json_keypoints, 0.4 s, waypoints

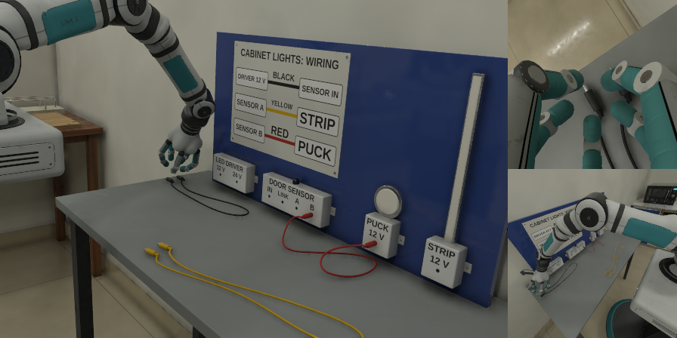R 673 385 859, 1 54 -84, 0 -84 -54, 36, tips 0 -26 147, 25 -8 146, 15 21 146, -15 21 147, -25 -8 147. Base. Camera -113 -912 1301, 62 73 -29, 77 -64 5
{"arm": {"points": [672.4, 319.9, 960.0, 673.1, 408.4, 874.2, 673.2, 361.2, 843.9], "thumb": [0.0, -26.4, 147.1], "index": [24.8, -8.2, 146.5], "middle": [15.2, 21.2, 146.2], "ring": [-15.2, 20.7, 146.8], "little": [-25.0, -8.1, 146.7]}, "base": [0.0, 0.0, 0.000]}

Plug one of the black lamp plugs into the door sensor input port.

{"arm": {"points": [666.6, 319.2, 960.7, 665.1, 408.0, 875.3, 665.6, 361.0, 844.8], "thumb": [0.0, -26.2, 147.0], "index": [24.7, -8.2, 146.5], "middle": [15.2, 21.3, 146.2], "ring": [-15.4, 20.4, 146.6], "little": [-24.9, -8.0, 146.7]}, "base": [0.1, 0.0, 0.000]}
